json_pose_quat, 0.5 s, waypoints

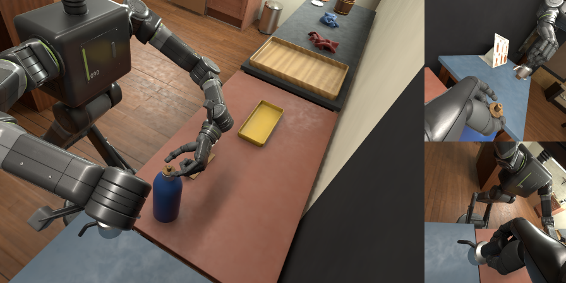R 433 -379 365, 0 0 -100, -80 60 0, 23, tips 15 27 125, 21 67 126, 4 63 125, -13 59 121, -28 60 110. L 436 -142 255, -60 -71 -36, -77 64 0, 21, tips 15 -21 124, 15 -72 125, 6 -43 74, -10 -40 66, -21 -39 59. Base. Camera 692 -581 918, -22 65 -72, 87 47 15
{"right": {"position": [0.433, -0.379, 0.365], "rotation": [0.001, -0.448, 0.894, 0.001], "gripper": 0.023, "thumb": [0.015, 0.027, 0.125], "index": [0.021, 0.067, 0.126], "middle": [0.004, 0.063, 0.125], "ring": [-0.013, 0.059, 0.121], "little": [-0.028, 0.060, 0.110]}, "left": {"position": [0.436, -0.142, 0.255], "rotation": [0.513, 0.348, -0.748, 0.238], "gripper": 0.021, "thumb": [0.015, -0.021, 0.124], "index": [0.015, -0.072, 0.125], "middle": [0.006, -0.043, 0.074], "ring": [-0.010, -0.040, 0.066], "little": [-0.021, -0.039, 0.059]}, "base": [0.000, 0.000, 0.000]}

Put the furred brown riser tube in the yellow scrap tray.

{"right": {"gripper": 0.008, "thumb": [0.016, 0.037, 0.123], "index": [0.021, 0.059, 0.124], "middle": [0.004, 0.061, 0.124]}, "left": {"position": [0.434, -0.145, 0.255], "gripper": 0.010, "thumb": [0.015, -0.032, 0.123], "index": [0.015, -0.063, 0.124], "middle": [0.006, -0.043, 0.072], "ring": [-0.010, -0.041, 0.064]}}
